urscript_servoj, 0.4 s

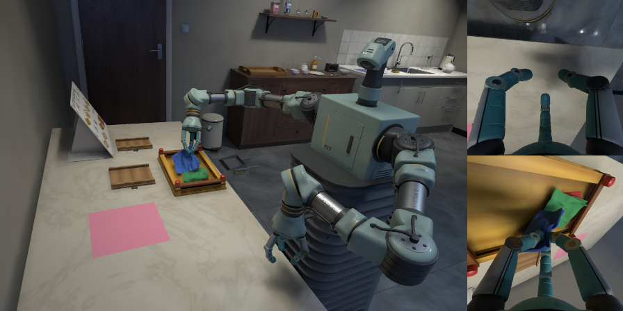R joints 47 77 -47 79 140 -93 -44, 459 -490 102, 21 50 -84, 33 77 54, 0, tips 0 -10 148, 5 4 148, -6 5 149. L joints 72 43 -78 124 120 -120 64, 399 177 70, 0 1 -100, -55 83 1, 50, tips 0 33 146, 28 -16 147, -29 -16 146. Torso joints 339. Base. Camera 867 716 693, -42 -80 -43, -90 42 9
servoj([0.8252, 1.3509, -0.8150, 1.3794, 2.4483, -1.6284, -0.7657]) # right
rq_move(255) # right
set_thumb([0.000, -0.010, 0.148]) # right
set_index([0.005, 0.004, 0.148]) # right
set_middle([-0.006, 0.005, 0.149]) # right
servoj([1.2593, 0.7493, -1.3651, 2.1710, 2.0861, -2.0915, 1.1116]) # left
rq_move(166) # left
set_thumb([0.000, 0.033, 0.146]) # left
set_index([0.028, -0.016, 0.147]) # left
set_middle([-0.029, -0.016, 0.146]) # left
set_torso([0.339])
set_base([0.000, 0.000, 0.0000])

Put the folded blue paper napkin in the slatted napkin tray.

servoj([0.7676, 1.3556, -0.8329, 1.3054, 2.3635, -1.6170, -0.8570]) # right
set_thumb([0.000, 0.001, 0.143]) # right
set_index([-0.004, -0.002, 0.142]) # right
set_middle([0.006, -0.004, 0.142]) # right
rq_move(165) # left
set_thumb([0.000, 0.033, 0.147]) # left
set_index([0.029, -0.016, 0.147]) # left
set_base([0.000, 0.000, 0.0002])
